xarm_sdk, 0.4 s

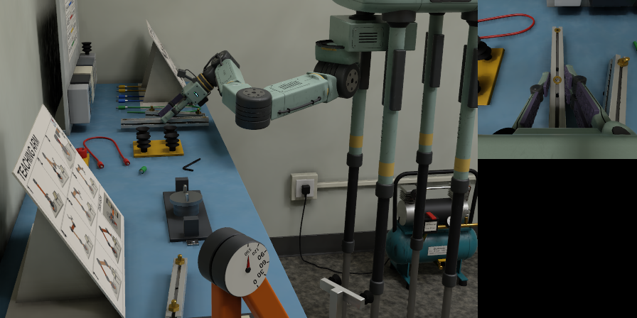R 729 -147 895, 76 -2 -65, -2 -100 0, 25. Base. Camera 827 1962 1452, -15 -94 -32, -99 15 1
arm.set_servo_cartesian([728.7, -147.0, 894.9, 179.7, -49.6, -1.0])
arm.set_gripper_position(175)
base.move(0.0, 0.0, 0.0)

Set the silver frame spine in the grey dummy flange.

arm.set_servo_cartesian([728.7, -147.0, 950.9, 179.8, -50.1, -1.1])
arm.set_gripper_position(95)
base.move(0.0, 0.1, 0.0)
